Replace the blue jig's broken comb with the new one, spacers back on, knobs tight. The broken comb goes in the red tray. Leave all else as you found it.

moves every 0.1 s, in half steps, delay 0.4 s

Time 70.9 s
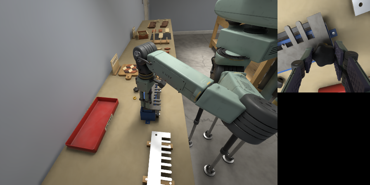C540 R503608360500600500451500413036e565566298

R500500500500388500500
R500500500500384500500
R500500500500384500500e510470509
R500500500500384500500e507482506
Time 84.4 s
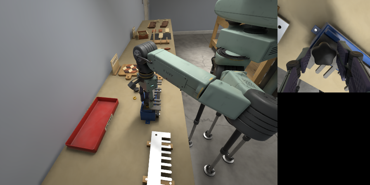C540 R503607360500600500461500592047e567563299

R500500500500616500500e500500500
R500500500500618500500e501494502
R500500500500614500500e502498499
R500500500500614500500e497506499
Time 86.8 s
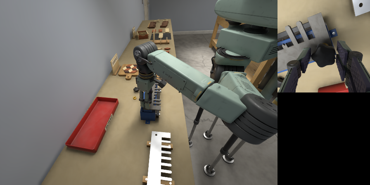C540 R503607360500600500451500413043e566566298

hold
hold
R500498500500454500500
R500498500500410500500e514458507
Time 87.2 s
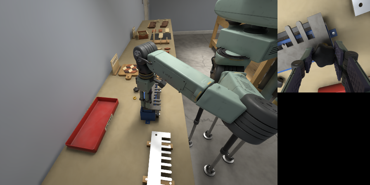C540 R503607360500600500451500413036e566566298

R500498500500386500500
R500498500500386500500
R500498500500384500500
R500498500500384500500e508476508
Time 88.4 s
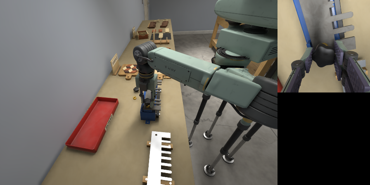C540 R503607360500600500596500473036e570554300

R502498499500384500500e503496501
R502498499500384500500e502500499
R502498499500382500500e504492500
R502498499500382500500e502498499
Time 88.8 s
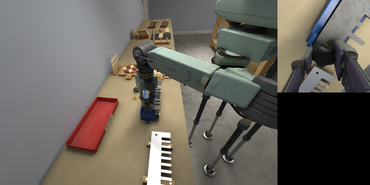C540 R503607360500600500586500551036e570554301

R502498499500384500500e499504498
R502496499500380500500e500502500
R502496499500380500500e500502500
R503496501500380500500e503496501
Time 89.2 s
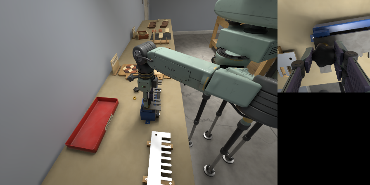C540 R503607360500600500522500597036e570554301

R503494501500380500500e496502502
R503494501500382500500e503492503
R501494502500384500500e500498500
R501494502500388500500e502490504
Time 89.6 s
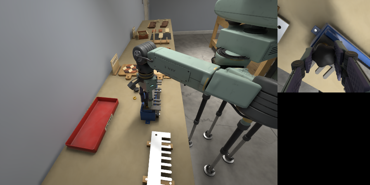C540 R503607360500600500442500582036e570554300

R501494502500428500500
R500496500500470500500
hold
hold
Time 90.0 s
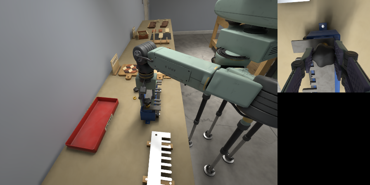C540 R503607360500600500401500512036e570554301

R502488499
R498474501
R481464502
R457468506
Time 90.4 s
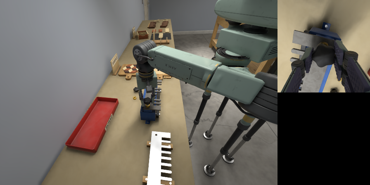C540 R503606360500600500401500490036e571552301

R430498509
R411536511500498500500
R413570510500496500500e426534521
R424590507499496503500e435548516
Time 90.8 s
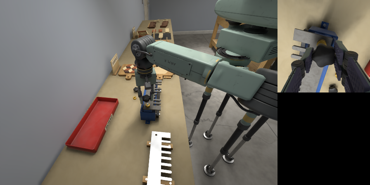C540 R500601361500600500401500490036e570550302

R446604506499496503500
R462608504
R479596503
R490578502
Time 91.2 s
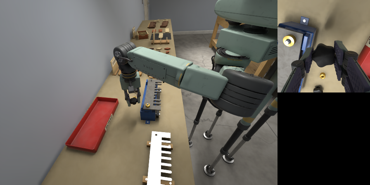C540 R484609363501600500401502488036e556552308

R498548501
R500530500
R502516499
hold
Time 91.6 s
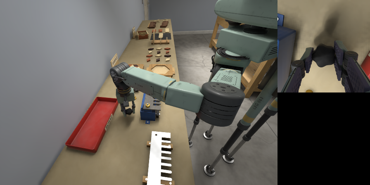C540 R477629364501600500401501487036e548562309

R500502500
hold
R500502500500500500516
hold
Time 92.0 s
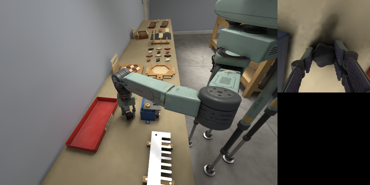C540 R477635364500600500401500487036e547565308

hold
hold
hold
hold
R500496500
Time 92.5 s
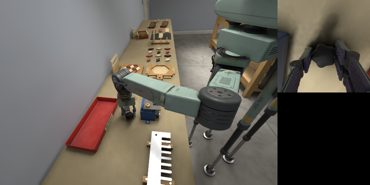C540 R477635364500600500401500487043e547566308

R500476500
R500450500500500500486
R502430499
R506420499500502500500
R514410498500504500500
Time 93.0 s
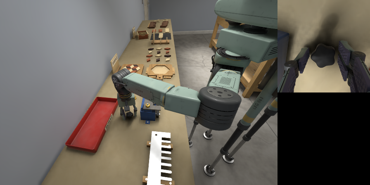C540 R477635364500600500401500487052e548566308

R527406497500504500500e525464498
R550412493500506500500e543466488
R570428491499506498500
R586460491499506498500
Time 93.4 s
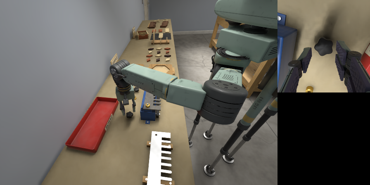C540 R477622363500600500401500487039e549559309

R590486491
R577506490501504497500
R556512493
R530512498
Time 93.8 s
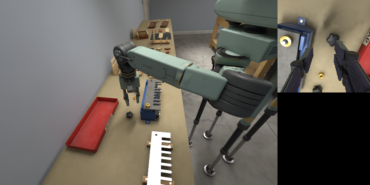C540 R486605362499600500400499491038e558552307

hold
hold
R500502500500500500500
hold
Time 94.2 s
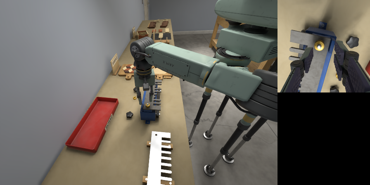C540 R502604360500600500400500494038e570551302

R500500500
R500502500
R500514500
R500526500
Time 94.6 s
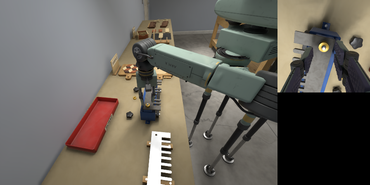C540 R503604360500600500400500494038e571551301

R500534500
R500530500
R500520500
R500506500
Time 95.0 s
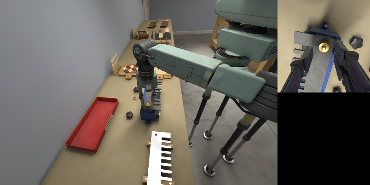C540 R503605360500600500400500494038e571551301

hold
R500498500500500500462
R500500500
hold
